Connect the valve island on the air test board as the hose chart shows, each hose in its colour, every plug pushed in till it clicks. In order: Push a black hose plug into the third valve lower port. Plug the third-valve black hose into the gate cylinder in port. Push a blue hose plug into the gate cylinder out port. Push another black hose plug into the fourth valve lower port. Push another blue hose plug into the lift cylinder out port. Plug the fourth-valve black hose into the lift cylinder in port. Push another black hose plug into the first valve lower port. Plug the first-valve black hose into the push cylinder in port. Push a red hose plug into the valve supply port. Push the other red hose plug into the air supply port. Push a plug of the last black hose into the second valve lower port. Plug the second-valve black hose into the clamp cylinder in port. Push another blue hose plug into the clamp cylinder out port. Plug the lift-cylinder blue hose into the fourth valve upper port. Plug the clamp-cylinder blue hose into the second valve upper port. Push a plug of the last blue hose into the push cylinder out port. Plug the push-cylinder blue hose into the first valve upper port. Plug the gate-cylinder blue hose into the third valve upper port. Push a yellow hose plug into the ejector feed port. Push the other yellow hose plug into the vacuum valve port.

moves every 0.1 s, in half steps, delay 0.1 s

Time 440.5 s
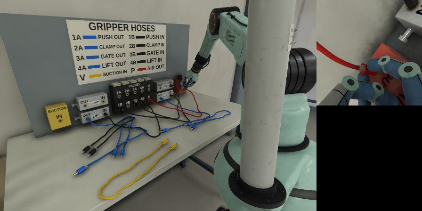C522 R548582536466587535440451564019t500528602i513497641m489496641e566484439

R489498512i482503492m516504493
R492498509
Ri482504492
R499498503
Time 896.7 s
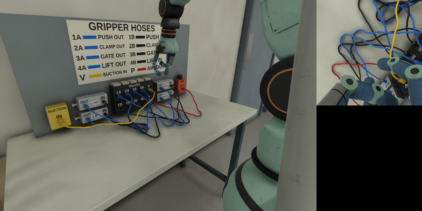C522 R507535435491599512438485577033t500528603i519512647m481511646e548435358

R502500499
hold
hold
Rt500472533i505502500m495503500
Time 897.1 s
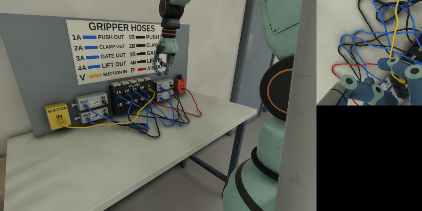C522 R507535435491599511438485577033t500528602i519512647m481511646e548435358

Rt500442542i515508500m485509500
Rt500429536i522512500m477513500
Rt500442514i529517500m470517500
Rt500457505i534520499m471517500
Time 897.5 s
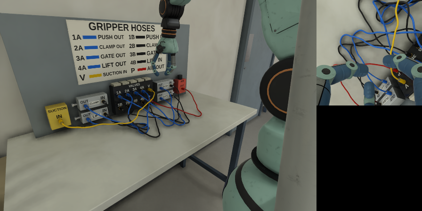C522 R507535435491599511438486577048t500477644i531518647m468518647e548435358

Rt500463501i531518499m470518499
hold
hold
Rt500494499
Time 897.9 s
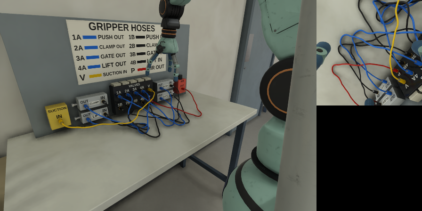C522 R507535435491599511438486577139t500425648i569540647m432539647e548435358

Rt500496499
Rt500496499
Rt500499499
hold
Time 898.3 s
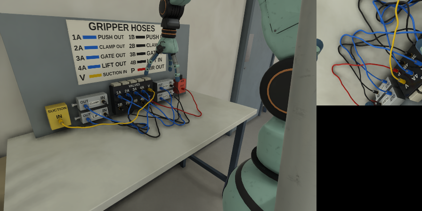C522 R507535435491599511438486577142t500418647i571541646m429541646e548435358

hold
hold
hold
hold
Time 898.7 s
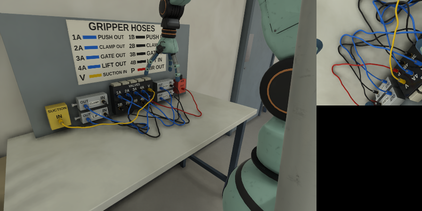C522 R507535435491599511438486577142t500418646i571541646m429541646e548435358

hold
hold
hold
hold
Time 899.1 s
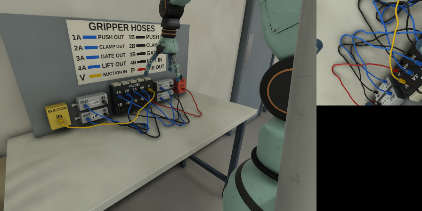C522 R507535435491599511438486577142t500418646i571541646m429541646e548435358

done
